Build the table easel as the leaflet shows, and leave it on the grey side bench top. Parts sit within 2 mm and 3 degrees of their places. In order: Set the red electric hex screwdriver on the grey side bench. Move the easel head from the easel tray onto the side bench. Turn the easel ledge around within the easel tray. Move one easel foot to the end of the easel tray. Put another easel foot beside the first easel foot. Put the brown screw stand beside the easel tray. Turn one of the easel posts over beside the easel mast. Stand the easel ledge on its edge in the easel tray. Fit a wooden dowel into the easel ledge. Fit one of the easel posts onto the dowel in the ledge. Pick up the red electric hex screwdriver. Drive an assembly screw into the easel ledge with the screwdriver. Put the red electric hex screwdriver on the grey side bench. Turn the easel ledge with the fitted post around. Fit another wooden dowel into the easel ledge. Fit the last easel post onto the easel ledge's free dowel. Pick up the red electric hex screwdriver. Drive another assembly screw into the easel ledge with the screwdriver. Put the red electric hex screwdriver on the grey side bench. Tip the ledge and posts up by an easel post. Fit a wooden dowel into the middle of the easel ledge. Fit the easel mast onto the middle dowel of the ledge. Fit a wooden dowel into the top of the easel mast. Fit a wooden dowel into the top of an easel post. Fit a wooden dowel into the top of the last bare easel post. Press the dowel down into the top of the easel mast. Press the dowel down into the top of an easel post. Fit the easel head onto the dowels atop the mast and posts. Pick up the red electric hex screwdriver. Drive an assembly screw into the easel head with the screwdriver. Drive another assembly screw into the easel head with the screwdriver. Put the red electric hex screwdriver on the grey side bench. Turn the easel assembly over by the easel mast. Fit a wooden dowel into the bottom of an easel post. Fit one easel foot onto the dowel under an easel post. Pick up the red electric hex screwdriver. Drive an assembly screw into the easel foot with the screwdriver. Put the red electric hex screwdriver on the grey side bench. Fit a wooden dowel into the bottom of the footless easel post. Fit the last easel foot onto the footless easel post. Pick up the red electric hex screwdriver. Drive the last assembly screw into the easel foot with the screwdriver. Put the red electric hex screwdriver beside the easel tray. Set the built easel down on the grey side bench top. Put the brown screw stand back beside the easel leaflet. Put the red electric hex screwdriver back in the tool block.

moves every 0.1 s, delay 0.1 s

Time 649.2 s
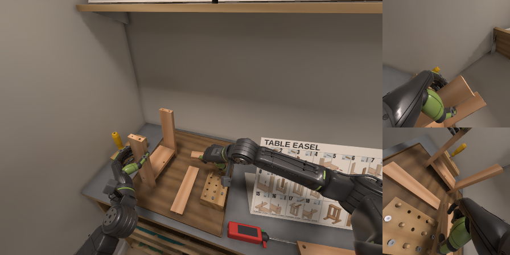C538 R521633352517593533413498548030t517516609i516578610m506543574r491540566l479539559e603591292 L452601345544499590590500456053t515487624i521419625m504419625r488418621l473424609e411628234 E487538

R497503495513493493500t501514498i501490499
R498503495510494494500t501508499i502489500
R499502497507497495500i500495500
R499501498504498497500t500501500i500496500
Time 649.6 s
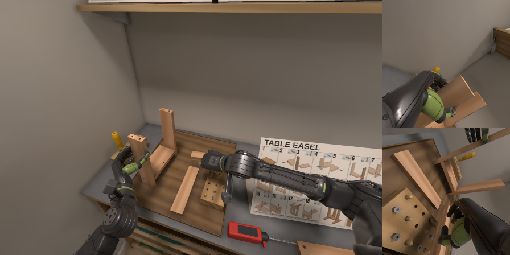C538 R521635351522584550408500540009t518530606i518565608m506543574r491540566l479539559e603593290 L452601345544499590590500456053t515487624i521419625m504419625r488418621l473424609e411628234 E487538

R499500498502499499500t499494500i500498499
Rt500498500i500498500
Ri500498500
Rt501504499i501496499m500500498r500501498l500501499
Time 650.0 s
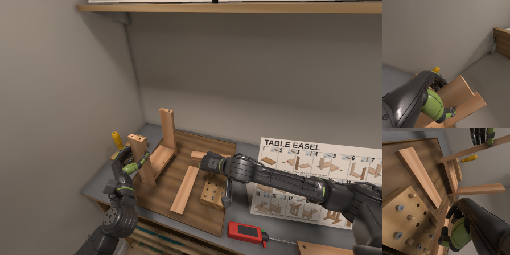C538 R520635351522582553408500539010t517528606i518563608m506543574r491540566l479539559e603593290 L452601345544499590590500456053t515487624i521419625m504419625r488418621l473424609e411628234 E487538

Rt500501500i500499500m500501500r500501500l501500500
Rt500503499i500498499m500500499r500500499l501500499
Rt500501501i500502501m500500501r500500501l500500501
hold
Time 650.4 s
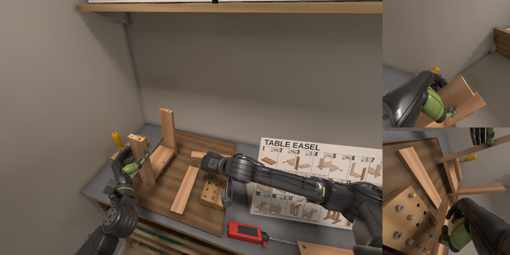C538 R520635351522582553408500539006t518531606i518561607m506544573r491540565l479539559e603593290 L452601345544499590590500456053t515487624i521419625m504419625r488418621l473424609e411628234 E487538

Rl500500501
hold
hold
R500506499
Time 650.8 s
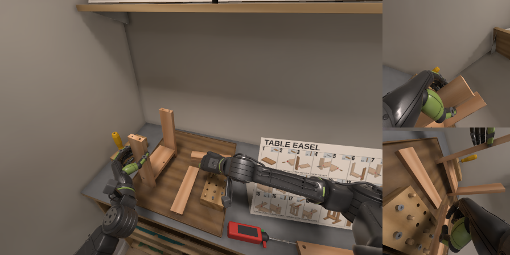C538 R520635351522582553408500539007t518531607i518562608m506544574r491540566l479539560e603593290 L452601345544499590590500456053t515487624i521419625m504419625r488418621l473424609e411628234 E487538

R501513499500499501500
R502515499499499501500
R502512499
R500509499
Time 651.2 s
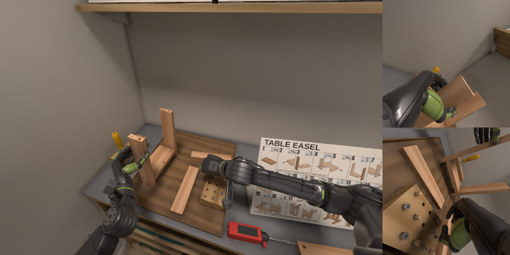C538 R521641351521583552408500539007t518531607i518562608m506544574r491540566l479539560e603595288 L452601345544499590590500456053t515487624i521419625m504419625r488418621l473424609e411628234 E487538

R499506499
R500505499
R500504499
hold
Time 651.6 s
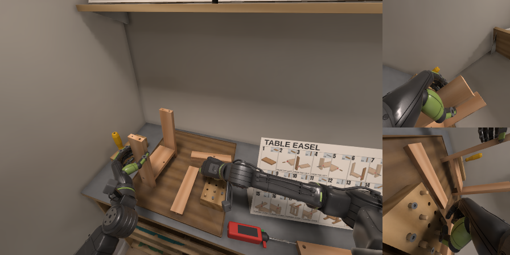C538 R521644351521583552408499539007t518531607i518562608m506544574r491540566l479539560e603596288 L452601345544499590590500456053t515487624i521419625m504419625r488418621l473424609e411628234 E487538

hold
hold
hold
R500499499t500500499
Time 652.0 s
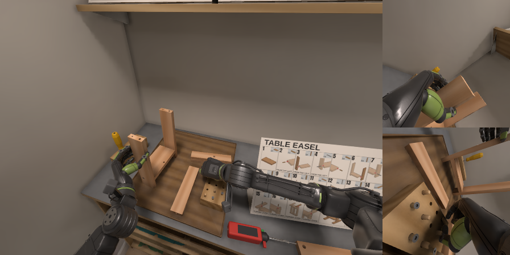C538 R521644351521583552408499539007t518531607i518562608m506544574r491540566l479539560e603596288 L452601345544499590590500456053t515487624i521419625m504419625r488418621l473424609e411628234 E487538

R500500499
hold
R499500499
R499500499
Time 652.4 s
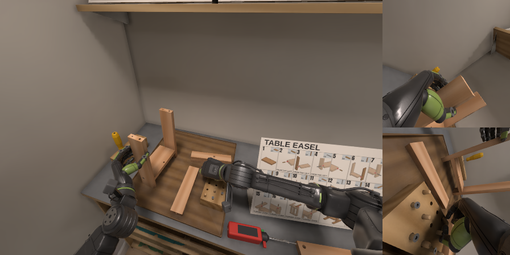C538 R521645352521583552408499539007t517531606i518562608m506544574r491540566l479539560e603596288 L452601345544499590590500456053t515487624i521419625m504419625r488418621l473424609e411628234 E487538

R500501499
Rt500500501
Ri499500500
R499500498
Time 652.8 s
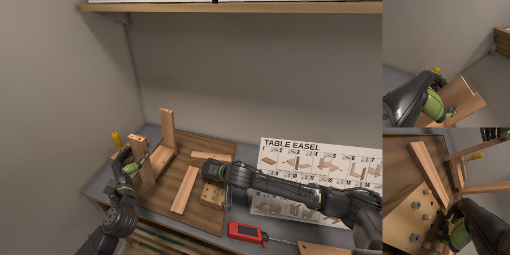C538 R521645352521583552408499539007t517531607i518562608m506544574r491540566l479539560e603596288 L452601345544499590590500456053t515487624i521419625m504419625r488418621l473424609e411628234 E487538

Rt501500500 Lt505448480m500518495
R500500499
hold
hold
Rt501502500i500498500
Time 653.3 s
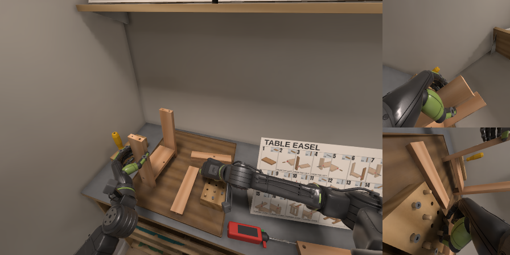C538 R521645352521583552408499539007t517531607i518562608m506544574r491540566l479539560e603596287 L452601345544499590590501456053t515487624i521419625m504419625r488418621l473424609e411628234 E487538

Rt501505500i501495500
hold
Ri500495500
Rt500502500i500495500
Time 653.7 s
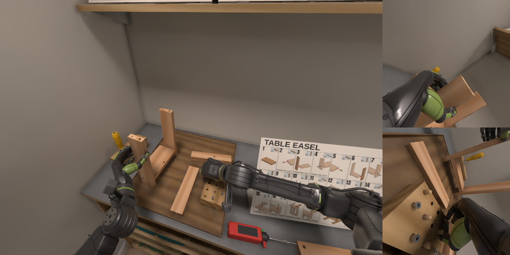C538 R521645352521583552408499539001t517535607i519558608m506544574r491540566l479539560e603596287 L452601345544499590590501456053t515487624i521419625m504419625r488419621l473424609e411628234 E487538

hold
Rt500497500i500495500
Rt501499499i501498499
R500501499500500500500t501503498i501497498m500500497r499500497l500500497
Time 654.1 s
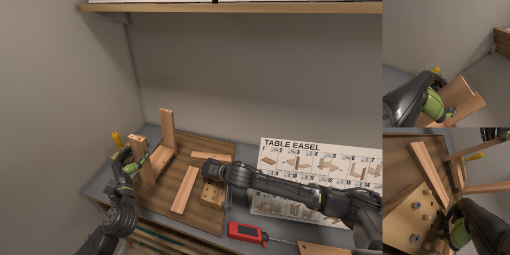C538 R521645352521583552408499538000t517534607i519555608m506543574r491540566l479539560e603596288 L452601345544499590590501456053t515487624i521419625m504419625r488419621l473424609e411628234 E487538

Rt501504498l501500497
R500500498t501505498i500496498m500500497r500500497
Rm500500497r500500497l501501497
Rm500500497
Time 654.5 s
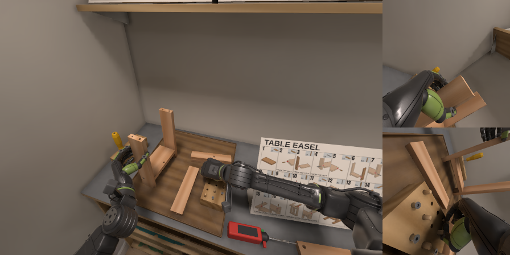C538 R521645352521583552408499538000t517536606i519554607m506544570r490540562l479539557e603596287 L452601345544499590590501456053t515487624i521419625m504419625r488419621l473424609e411628234 E487538

Rm500500497r500500497l500500498
Rm500500497r500501497l500500498
hold
Rm500500497r500501498l500501498
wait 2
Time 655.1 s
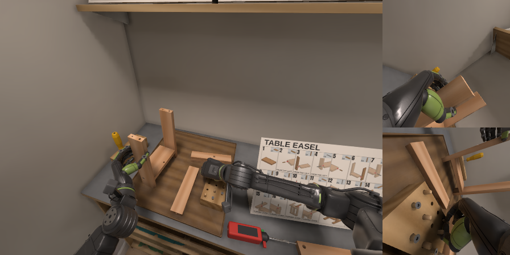C538 R521645352521583552408499538000t517536606i519554607m507544564r490541557l478541552e603596287 L452601345544499590590501456053t515487624i521419625m504419625r488419621l473424609e411628234 E487538

Rm500501498r500501499l500501499
hold
hold
Rr499501499
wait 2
R500497499
R500493499
R499491499t501504498i501497499
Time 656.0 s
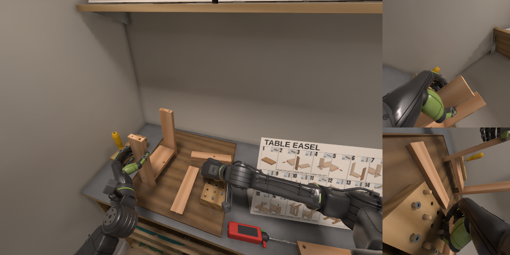C538 R521645351521583552408499538000t517536606i519554607m507545562r490543556l478542551e603596288 L452601345544499590590501456053t515487624i521419625m504419625r488419621l473424609e411628234 E487538

R499491499t500502499i500498500m500500502r500500501l501500501
R500491499m500500503r500499502l501499502
R500490499t500501500i500499500m500499504r500499503
R499491499i500498499
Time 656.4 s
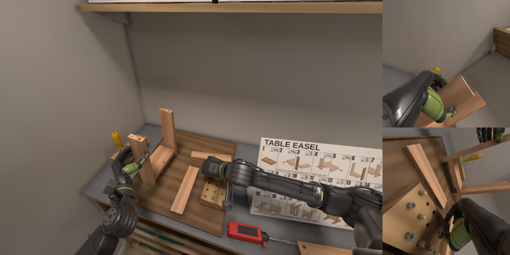C538 R521641351521583552408499539000t517538605i519552607m507544565r490542558l479541553e603595288 L452601345544499590590501456053t515487624i521419625m504419625r488419621l473424609e411628234 E487538

Rt501503499i501497499m500500501
R500498499m500501499r500500499
Rt500503499i500497499m500501498r500501498l500500499
Rm500500497r500501498l500501498
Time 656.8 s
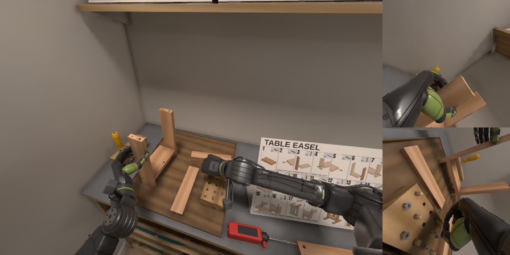C538 R521640351521583552408499538000t518539605i520551607m507544566r490542559l479541553e604594288 L452601345544499590590501456053t515487624i521419625m504419625r488419621l473424609e411628234 E487538

R499499499t500501500i500499500m500500499r500500499l500500499
Rm500500502r500499501l500500501
Rm500500503r500499502l501499502
Rt500502500r500500502l501499502
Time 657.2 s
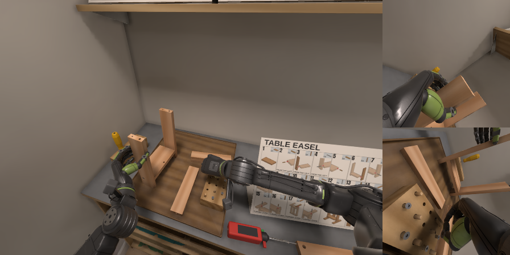C538 R521640351521583552408499538000t517539606i519551607m507544565r490542558l478541553e603594288 L452601345544499590590501456053t515487624i521419625m504419625r488419621l473424609e411628234 E487538

Rm500499502r500500502
Ri500498499l500500501
R501495498497500501500m500500501
R503490496491500503500
